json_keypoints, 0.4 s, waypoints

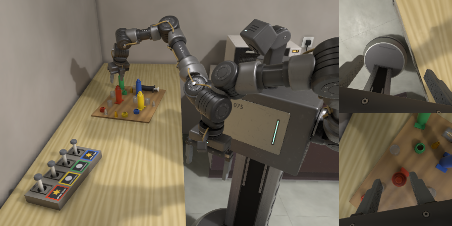R -35 -849 155, -12 -38 -92, -95 30 0, 50. L 384 -45 214, 0 0 -100, 0 -100 0, 110. Base. Camera 949 213 742, -71 -50 -49, -58 81 1
{"right": {"points": [-20.6, -803.4, 264.9, -1.0, -859.9, 155.1, -68.1, -838.9, 154.8]}, "left": {"points": [384.3, -44.9, 333.9, 384.2, -109.9, 213.9, 384.2, 20.1, 213.9]}, "base": [0.0, 0.0, 0.000]}

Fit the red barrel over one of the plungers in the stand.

{"right": {"points": [-23.0, -801.7, 196.9, -4.2, -859.2, 87.5, -71.1, -837.8, 87.2]}, "left": {"points": [384.6, -44.6, 333.8, 384.6, -109.6, 213.8, 384.6, 20.4, 213.8]}}
